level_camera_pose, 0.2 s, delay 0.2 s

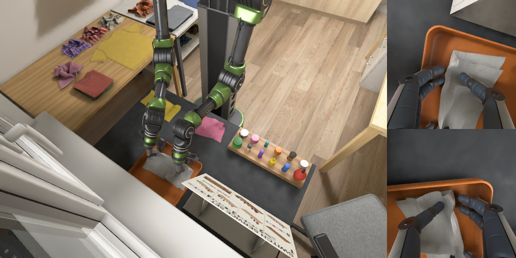R -251 978 469, 3 100 -1, 57 -1 82, 26, tips 0 -22 145, 12 21 147, -12 21 146. L -107 970 381, 6 100 -4, -42 -1 -91, 26, tips 0 22 145, 12 -21 146, -12 -21 147. Base. Camera 1000, -6 85 52, 100 7 0
R437744367503600499557499582026t500500500i500500500m500500500 L473742345506600496458499409026t500500500i500500500m500500500 B500500500

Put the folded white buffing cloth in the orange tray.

R437740367503600499557499582029t500498500 L473738346506600497458500409027
